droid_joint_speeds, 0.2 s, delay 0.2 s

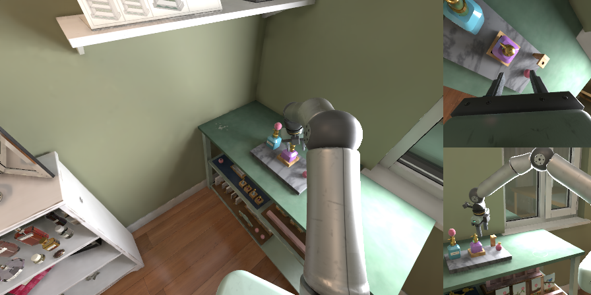R joints -17 50 -4 73 -20 53 14, 695 99 169, 17 -28 -94, 18 -93 31, 54. Torso joints 541. Base. Camera 6 181 794, 64 27 -72, 39 -92 0

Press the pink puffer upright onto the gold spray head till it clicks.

[-0.19, -0.04, -0.06, 0.36, -0.68, -0.15, -0.79, 0.51, 0.000, 0.000, 0.000, 0.00]
